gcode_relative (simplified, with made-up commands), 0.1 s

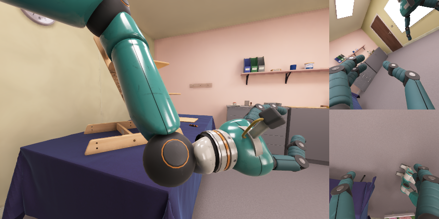R 479 -302 181, 0 0 -100, -95 -33 0, 126, tips 0 -75 146, 12 74 147, -12 74 147. L 505 -42 225, 69 -72 4, -49 -51 -71, 38, tips 0 6 144, 12 -51 147, -12 -48 147. Base. Head 29 5. Camera 184 45 298, 87 49 -9, 49 -87 0

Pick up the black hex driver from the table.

T2 G91 G1 X0.0 Y0.0 Z0.0 A0.0 B0.0 C0.0 S37.8
M100 (base) 4.5 -10.3 0.5
